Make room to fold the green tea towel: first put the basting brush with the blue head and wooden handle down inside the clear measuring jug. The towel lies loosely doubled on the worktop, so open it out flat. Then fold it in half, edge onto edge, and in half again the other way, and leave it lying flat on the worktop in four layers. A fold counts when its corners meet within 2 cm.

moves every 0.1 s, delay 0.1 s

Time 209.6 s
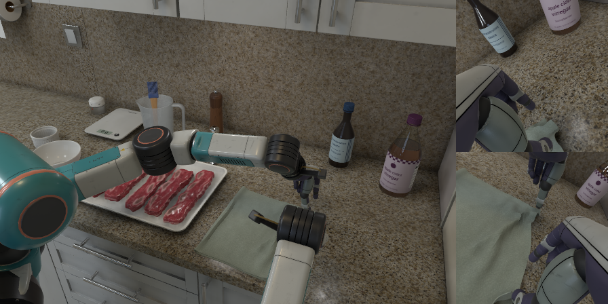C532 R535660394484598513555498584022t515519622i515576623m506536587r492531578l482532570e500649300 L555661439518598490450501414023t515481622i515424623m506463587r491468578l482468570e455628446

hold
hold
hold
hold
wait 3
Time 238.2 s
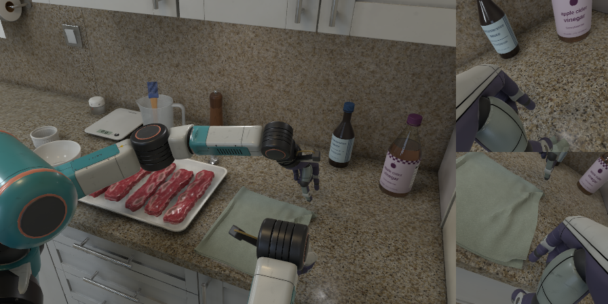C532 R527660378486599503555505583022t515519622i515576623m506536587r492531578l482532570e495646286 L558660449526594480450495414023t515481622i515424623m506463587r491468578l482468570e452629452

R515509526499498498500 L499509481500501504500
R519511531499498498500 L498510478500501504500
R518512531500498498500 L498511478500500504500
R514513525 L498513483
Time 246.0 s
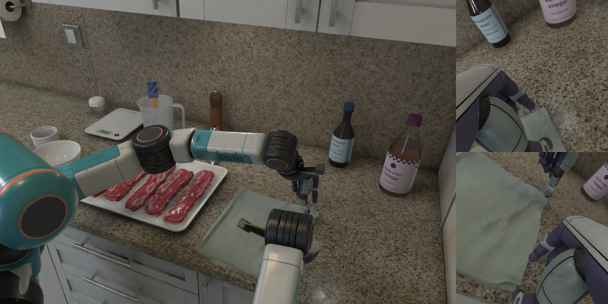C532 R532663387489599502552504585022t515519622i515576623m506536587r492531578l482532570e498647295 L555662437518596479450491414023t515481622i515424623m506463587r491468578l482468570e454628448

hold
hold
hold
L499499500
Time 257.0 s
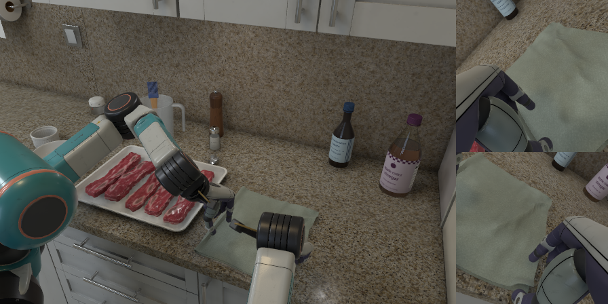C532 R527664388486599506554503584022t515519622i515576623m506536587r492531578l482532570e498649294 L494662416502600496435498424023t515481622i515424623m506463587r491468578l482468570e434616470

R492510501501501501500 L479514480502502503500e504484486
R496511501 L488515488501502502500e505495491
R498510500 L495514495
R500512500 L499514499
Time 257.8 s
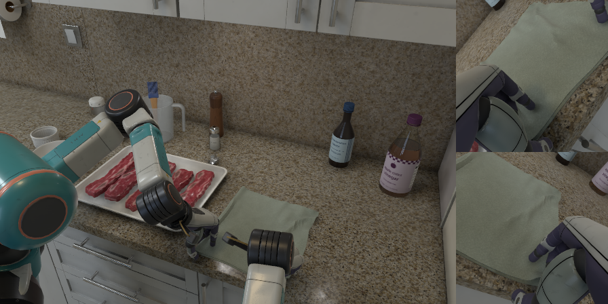C532 R524673389485599507555502583022t515519622i515576623m506536587r492531578l482532570e497653290 L487673408498600499432498426023t515481622i515424623m506463587r491468578l482468570e436611464

L499499500
R499499501
hold
hold
hold
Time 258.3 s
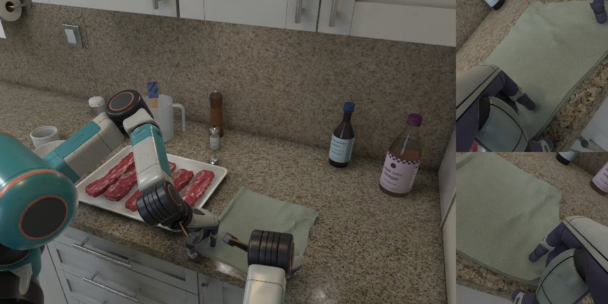C532 R524673389485599507555502583022t515519622i515576623m506536587r492531578l482532570e497653290 L487673408499600499432498426023t515481622i515424623m506463587r491468578l482468570e437611464

hold
hold
hold
hold
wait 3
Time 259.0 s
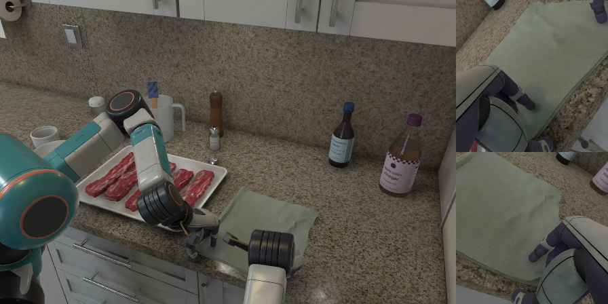C532 R524673389485599507555502583022t515519622i515576623m506536587r492531578l482532570e497653290 L487674408498600499432498426023t515481622i515424623m506463587r491468578l482468570e437611464

hold
R500500500
R500500501
hold
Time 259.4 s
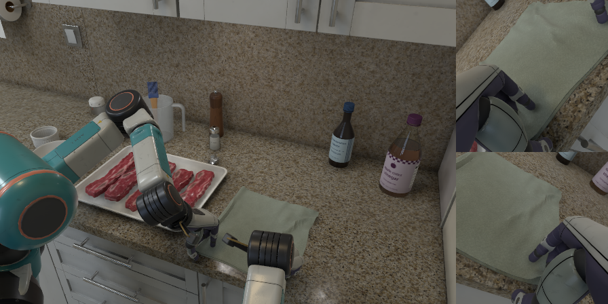C532 R524673388485599507555502583022t515519622i515576623m506536587r492531578l482532570e496653290 L487673408499600499432498426023t515481622i515424623m506463587r491468578l482468570e437612464

hold
R499499500
hold
R499499499
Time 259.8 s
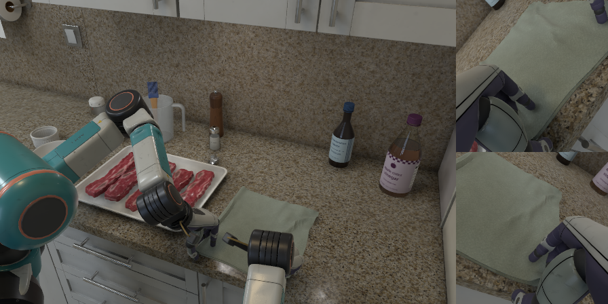C532 R524673389485599507555502583022t515519622i515576623m506536587r492531578l482532570e497654291 L487673408499600499433498426023t515481622i515424623m506463587r491468578l482468570e437612464

hold
hold
hold
hold
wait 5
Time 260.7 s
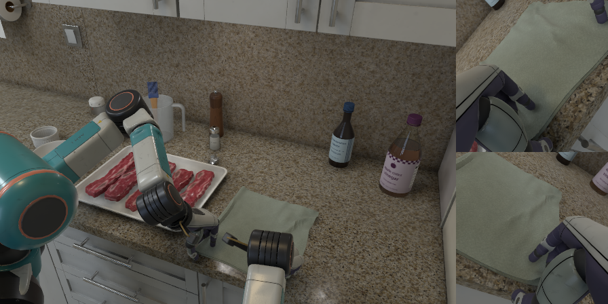C532 R524673389485599507555502583022t515519622i515576623m506536587r492531578l482532570e497653290 L487673408499600499433498426023t515481622i515424623m506463587r491468578l482468570e437612464

hold
R499499500
hold
hold
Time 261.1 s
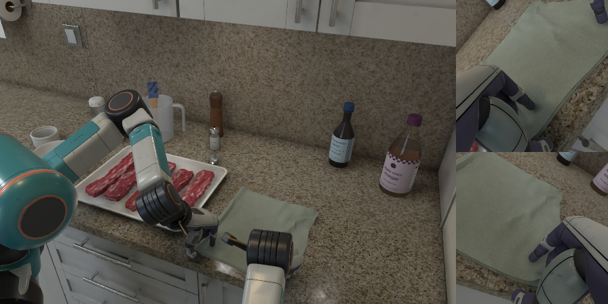C532 R523673389485599507555502583022t515519622i515576623m506536587r492531578l482532570e497653291 L486673408499600499433498426023t515481622i515424623m506463587r491468578l482468570e436611464

hold
R500499499
hold
hold
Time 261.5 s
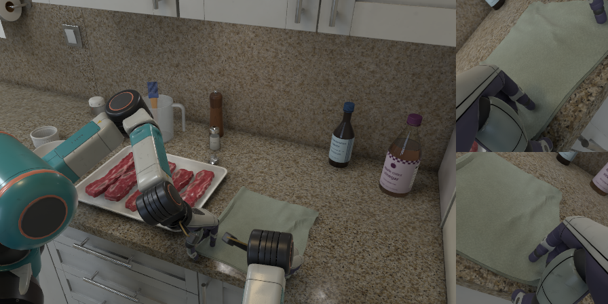C532 R524673389485599507555502583022t515519622i515576623m506536587r492531578l482532570e497653290 L486673408499600499432498426023t515481622i515424623m506463587r491468578l482468570e437612464

hold
hold
hold
hold
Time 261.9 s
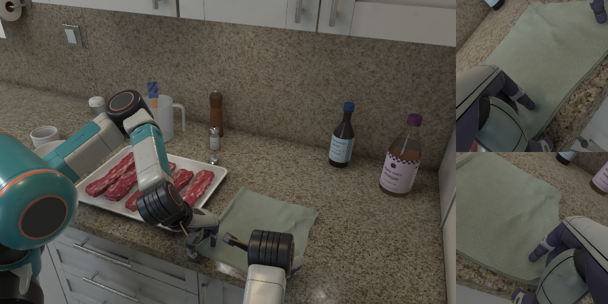C532 R524673389485599507555502583022t515519622i515576623m506536587r492531578l482532570e497653290 L487673408499600499432498426023t515481622i515424623m506463587r491468578l482468570e437612464

hold
hold
hold
hold
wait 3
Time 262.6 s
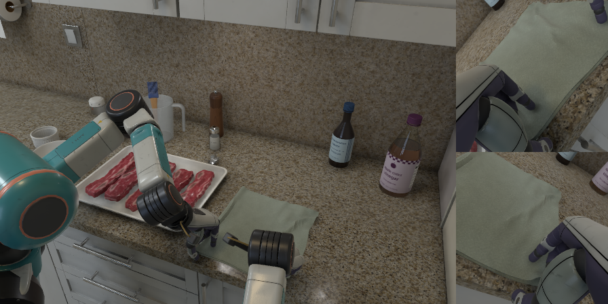C532 R524673389485599507555502583022t515519622i515576623m506536587r492531578l482532570e497653290 L487673408498600499432498426023t515481622i515424623m506463587r491468578l482468570e437612464

hold
R500500501
hold
R499499501
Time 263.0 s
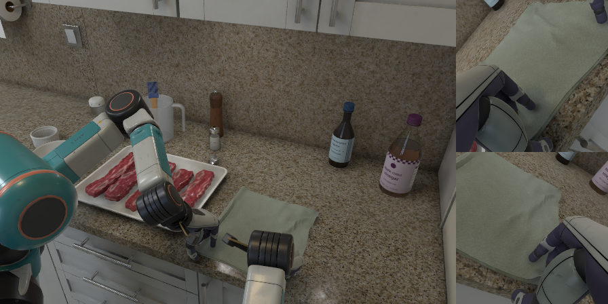C532 R524673388485599507555502583022t515519622i515576623m506536587r492531578l482532570e496653290 L487673408499600499432498426023t515481622i515424623m506463587r491468578l482468570e437612464

hold
hold
hold
hold
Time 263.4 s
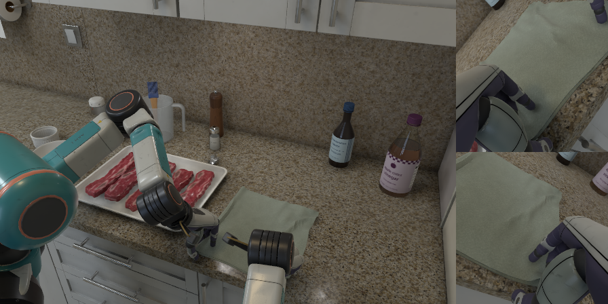C532 R524673389485599507555502583022t515519622i515576623m506536587r492531578l482532570e497653291 L487673408499600499433498426023t515481622i515424623m506463587r491468578l482468570e437612464

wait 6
R499501499 L499500499
L499501499
R500501499
R500500500
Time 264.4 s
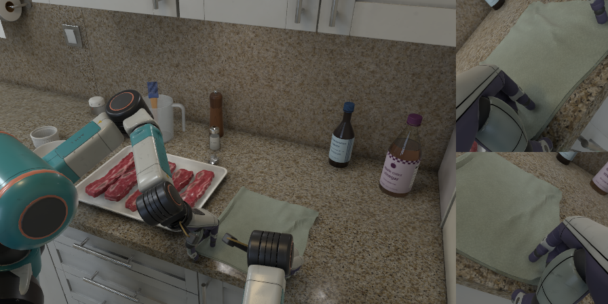C532 R524673389485599507555502583022t515519622i515576623m506536587r492531578l482532570e496654290 L487674408499600499432498426023t515481622i515424623m506463587r491468578l482468570e437612464

L499500500
Li500500499
hold
hold
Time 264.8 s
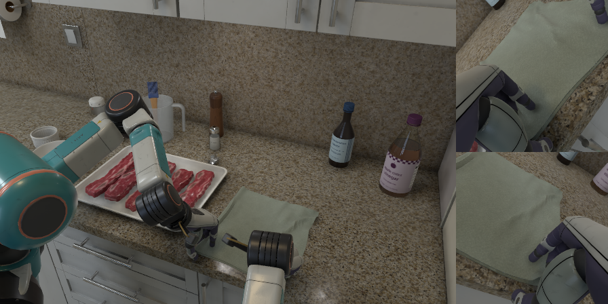C532 R524673389485599507555502583022t515519622i515576623m506536587r492531578l482532570e496654290 L486674408499600499433498426023t515481622i515424623m506463587r491468578l482468570e436612464

hold
R501499499
hold
Li500501500
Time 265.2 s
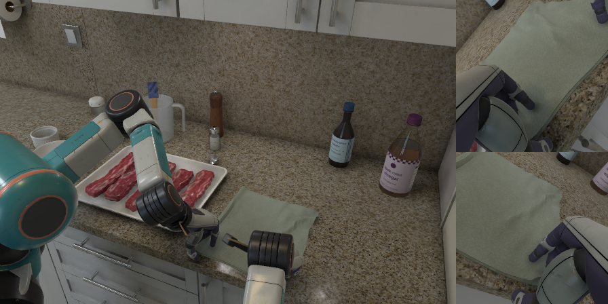C532 R524673389485599507555502583022t515519622i515576623m506536587r492531578l482532570e496654290 L486674408499600499433498426023t515481622i515424622m506463587r491468578l482468570e437612464

hold
hold
R498500496 L497500495i500500501
R496500492 L495500491
R495499489 L495500488
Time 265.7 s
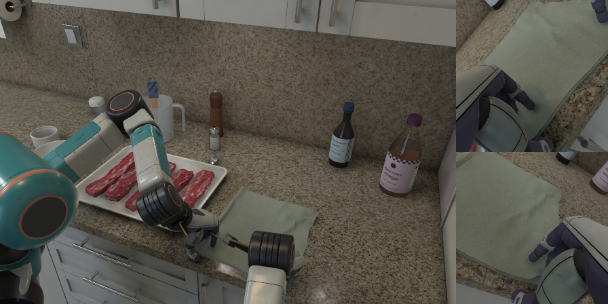C532 R524673388485599507555502583022t515519622i515576623m506536587r492531578l482532570e496654290 L486674407499600499432498426023t515481622i515423623m506463587r491468578l482468570e437612464

R495499489 L495500489i500502500
R495499490 L495500489i500502500
R496499490 L495500489i500502500
R496500490 L495500489
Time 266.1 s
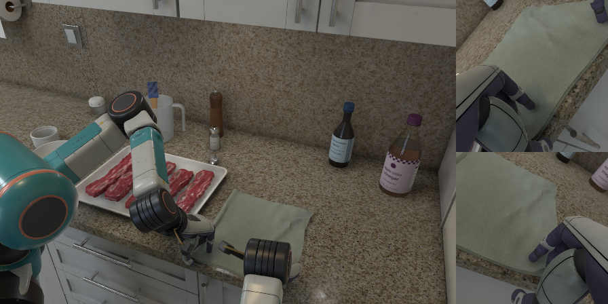C532 R522673383485599508555502583022t515519622i515576623m506536587r492531578l482532570e494654285 L484674402499600499432498426023t515481622i515423623m506463587r491468578l482468570e440611460

R495500490 L495500489i501502499
R495500490 L495500489
R496499491 L495500490
R497496494 L497497494
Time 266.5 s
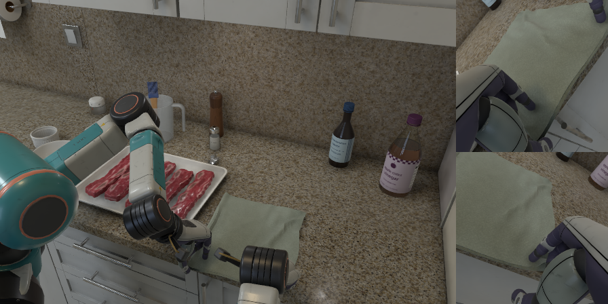C532 R520673379485599508555502583022t515519622i515576623m506536587r492531578l482532570e492654281 L482674398499600499433498426022t515481622i515425623m506463587r491468578l482468570e442610457

R498494498501500500500 L499494498e499494495
R500496500503500498500 L500496500502499498500i499499501e498489494
R500500500506500496500 L499500500505500495500e499486489
R499502498509500494500 L498502498508500492500e501482481
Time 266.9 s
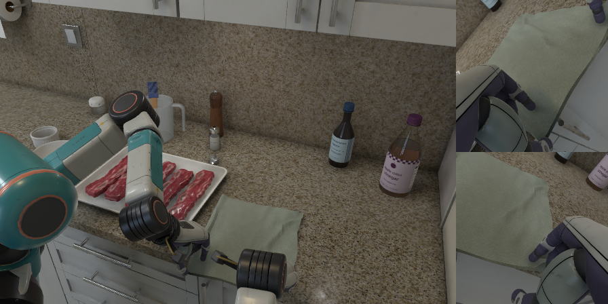C532 R520672377486599510556500583022t515519622i515576623m506536587r492531578l482532570e491654278 L482672396500600500433500426022t515481622i516425623m506463587r491468578l482468570e442607454

R498502498511499493500 L498502498510500490500
R499502498513500492500 L499502498512500490500
R499504499513500491500 L499503499512500490500
R499505499513500491500 L499504499511500489500e511500476
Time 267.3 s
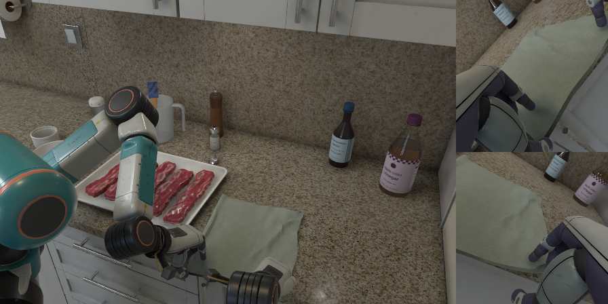C532 R520673377496597525554481582022t515519622i515576623m506536587r492531578l482532570e486657270 L482673396513598515434520428022t515481622i515424623m506463587r491468578l482468570e444601445

R500504500513500491500 L499504500511500489500e511502476
R500504500513500492500 L500504500511500490500e510501475
R500505500512500493500 L501504500511500491500e510502476
R500504501509500494500 L500503501509500493500e509506483
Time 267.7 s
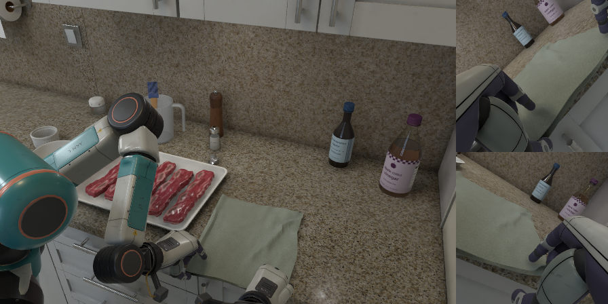C532 R520675378509590544550458576022t515519622i515576623m506536587r492531578l482532570e479660263 L482675396528591531439542433022t515481622i515424623m506463587r491468578l482468570e449601435

R500502501506500496500 L500502501506500495500
R500501501504500498500
hold
R500499500500500500500
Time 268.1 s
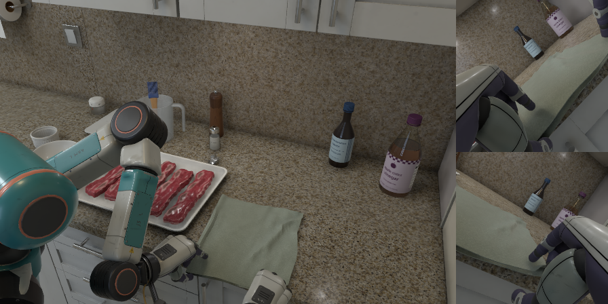C532 R521676379514584553547447571022t515519622i515576623m506536587r492531578l482532570e476661260 L483676397535585539442553437022t515481622i515424623m506463587r491468578l482468570e451603429

R500500500
hold
hold
L499500500500500499500
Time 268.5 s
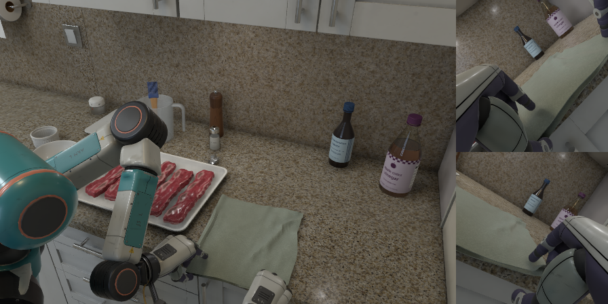C532 R521676379514584553547447571022t515519622i515576623m506536587r492531578l482532570e476661260 L483676397535585539442553437022t515481622i515424623m506463587r491468578l482468570e451603429

hold
hold
hold
hold
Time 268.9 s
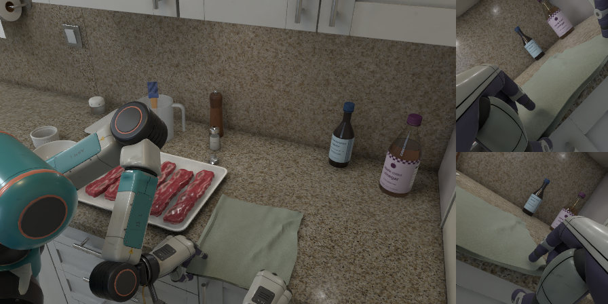C532 R521676379514584553547447571022t515519622i515576623m506536587r492531578l482532570e476661260 L483676397536585539443553437022t515481622i515424623m506463587r491468578l482468570e451603429

hold
hold
hold
hold
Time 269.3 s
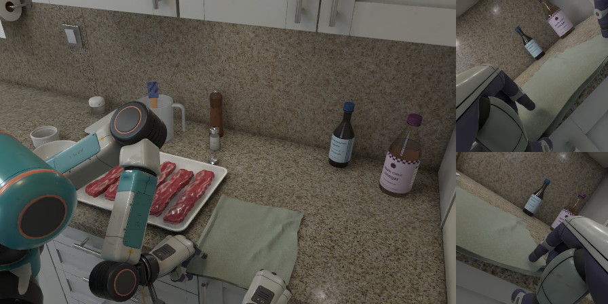C532 R520676379514584553547447571022t515519622i515576623m506536587r492531578l482532570e476661260 L482676397536585539443553437022t515481622i515424623m506463587r491468578l482468570e451603429

hold
hold
hold
hold
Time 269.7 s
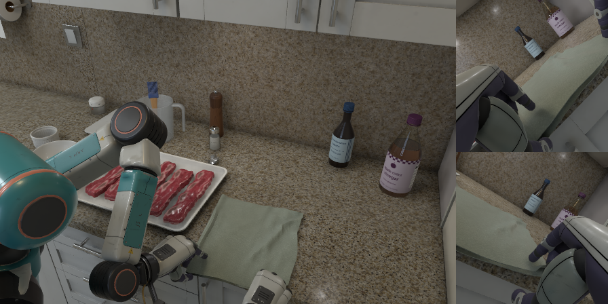C532 R521676379514584553547447571022t515519622i515576623m506536587r492531578l482532570e476661260 L482676397536585539443553437022t515481622i515424623m506463587r491468578l482468570e451603429

hold
R499499500
hold
hold
hold
R500500500
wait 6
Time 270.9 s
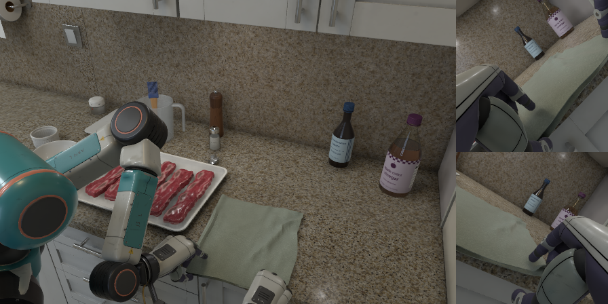C532 R521676379514584553547447571022t515519622i515576623m506536587r492531578l482532570e476661260 L483676397536585539443553437022t515481622i515424623m506463587r491468578l482468570e451603429

hold
hold
hold
L500499500
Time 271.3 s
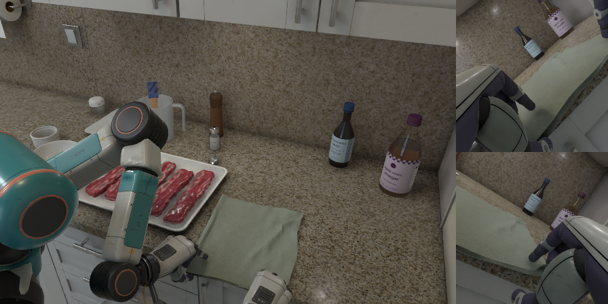C532 R521676379514584553547447571022t515519622i515576623m506536587r492531578l482532570e475661260 L483676397536585539443553437022t515481622i515424623m506463587r491468578l482468570e451603429

R500500500
R500499500
hold
hold
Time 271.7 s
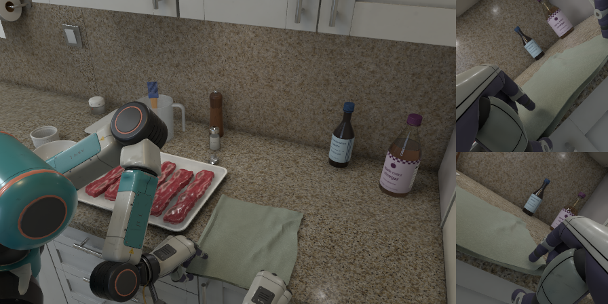C532 R521676379514584553547447571022t515519622i515576623m506536587r492531578l482532570e475661260 L483676397536585539443553437022t515481622i515424623m506463587r491468578l482468570e451603429

R500500500
hold
hold
hold
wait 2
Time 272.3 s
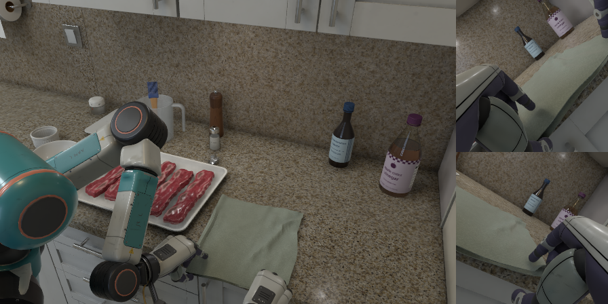C532 R521676379514584553547447571022t515519622i515576623m506536587r492531578l482532570e476661260 L483676397536585539443553437022t515481622i515424623m506463587r491468578l482468570e451603429

hold
hold
hold
hold
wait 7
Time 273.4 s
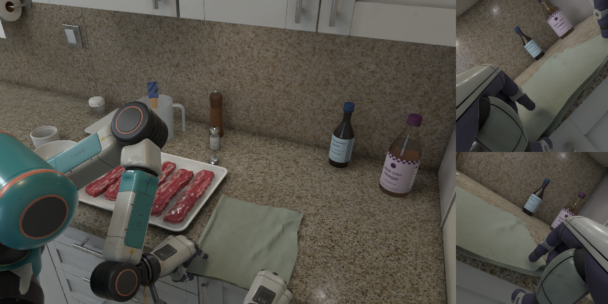C532 R521676379514584553547447571022t515519622i515576623m506536587r492531578l482532570e476661260 L483676397536585539443553437022t515481622i515424623m506463587r491468578l482468570e451603429

L500500500
hold
R499499499
hold
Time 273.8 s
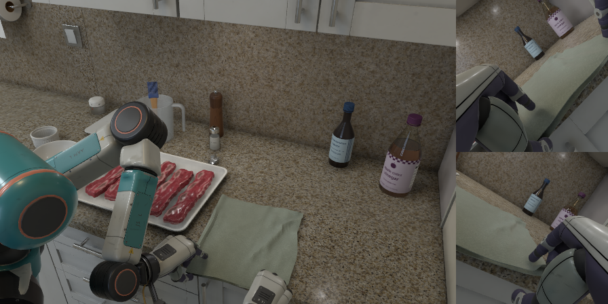C532 R521676379514584553547447571022t515519622i515576623m506536587r492531578l482532570e476661260 L483676397536585539443553437022t515481622i515424623m506463587r491468578l482468570e451603429

hold
hold
R499500501
hold
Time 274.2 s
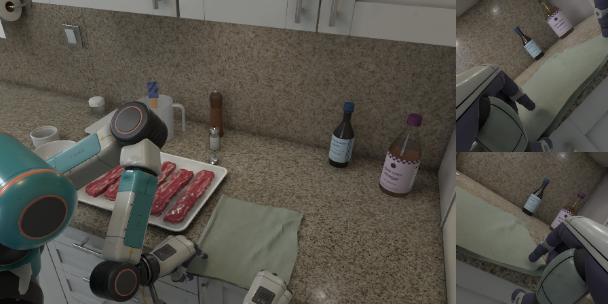C532 R521676378514584553547447571022t515519622i515576623m506536587r492531578l482532570e476661260 L483676397536585539443553437022t515481622i515424623m506463587r491468578l482468570e451603429

hold
hold
hold
hold
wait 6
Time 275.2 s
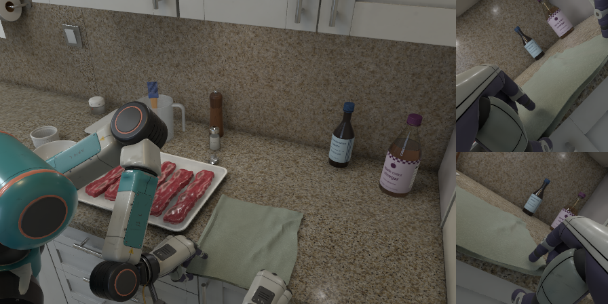C532 R521676379514584553547447571022t515519622i515576623m506536587r492531578l482532570e476661260 L483676397536585539443553437022t515481622i515424623m506463587r491468578l482468570e451603429

hold
R499498500 L499499499
hold
hold
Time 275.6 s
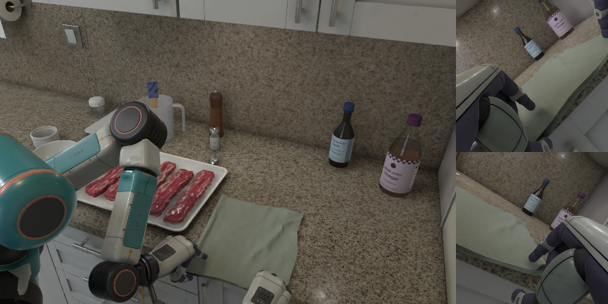C532 R520676378514584553547447571022t515519622i515576623m506536587r492531578l482532570e475661259 L482676397536585539443553437022t515481622i515424623m506463587r491468578l482468570e451603429

hold
R500500501
hold
hold
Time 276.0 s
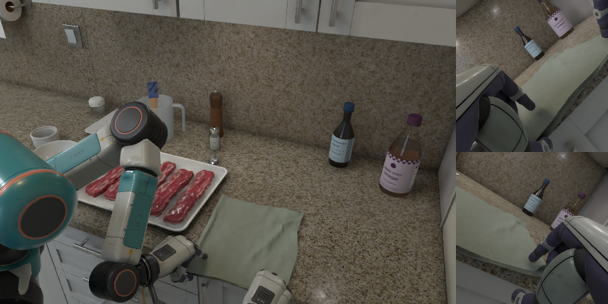C532 R521676379514584553547447571022t515519622i515576623m506536587r492531578l482532570e476661260 L483676397536585539443553437022t515481622i515424623m506463587r491468578l482468570e451603429

R499499499
hold
hold
hold
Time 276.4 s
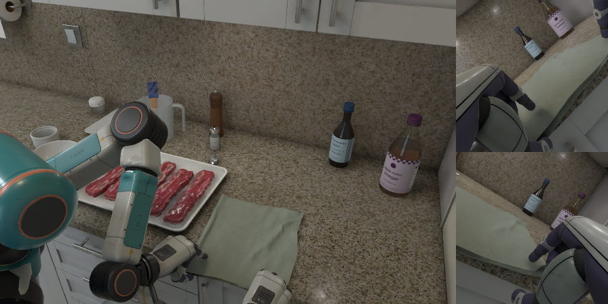C532 R521676379514584553547447571022t515519622i515576623m506536587r492531578l482532570e476661260 L483676397536585539443553437022t515481622i515424623m506463587r491468578l482468570e452603429

hold
hold
hold
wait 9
L499499500
